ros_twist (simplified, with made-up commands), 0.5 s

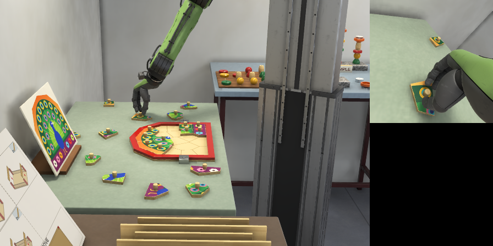R 37 -562 817, 7 -4 -100, -44 -90 1, 22, tips 15 27 124, 24 63 125, 6 64 125, -10 40 66. Base. Camera 1497 469 1404, -82 -47 -34, -50 87 1

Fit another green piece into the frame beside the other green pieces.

twist: {linear: {x: 0.000, y: 0.001, z: -0.015}, angular: {x: 0.01, y: 0.00, z: 0.00}}
gripper: {position: 0.009}
thumb: {thumb_x: 0.000, thumb_y: 0.011, thumb_z: 0.000}
index: {index_x: 0.000, index_y: -0.012, index_z: 0.000}
middle: {middle_x: 0.000, middle_y: -0.016, middle_z: 0.000}
ring: {ring_x: 0.000, ring_y: 0.000, ring_z: 0.000}
cmd_vel: {linear: {x: 0.000, y: 0.000}, angular: {z: 0.000}}
